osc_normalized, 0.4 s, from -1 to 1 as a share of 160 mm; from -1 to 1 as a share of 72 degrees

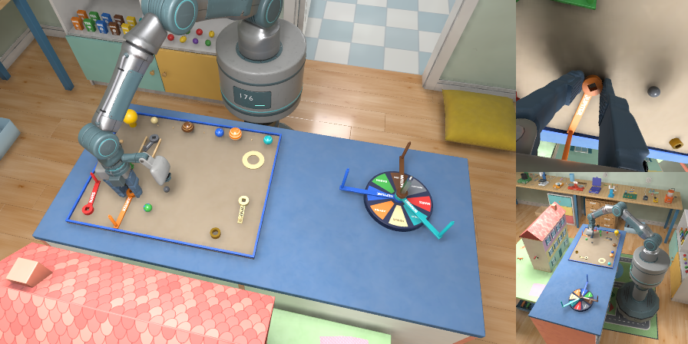R 659 -246 20, -2 10 -99, -16 98 10, 30. Base. Camera 1153 265 1009, -54 -14 -83, -22 97 -1

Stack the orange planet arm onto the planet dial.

[0.002, 0.012, 0.001, 0.000, 0.000, 0.000, 0.55, 0.000, 0.000, 0.000]
